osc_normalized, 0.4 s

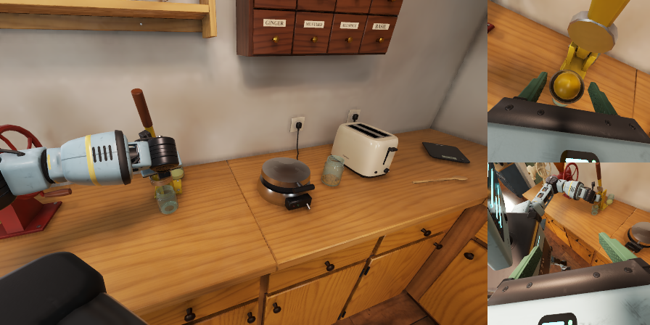R 313 -87 1482, -11 82 -56, 99 14 1, 110. L 488 556 1090, 39 66 -64, 86 -51 -1, 79. Camera 111 41 1455, 77 39 -51, 46 -89 0

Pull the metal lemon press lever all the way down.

[0.000, 0.000, 0.000, 0.000, 0.000, 0.000, -1.00, -0.168, -0.285, 0.158, 0.000, 0.000, 0.000, -0.45]
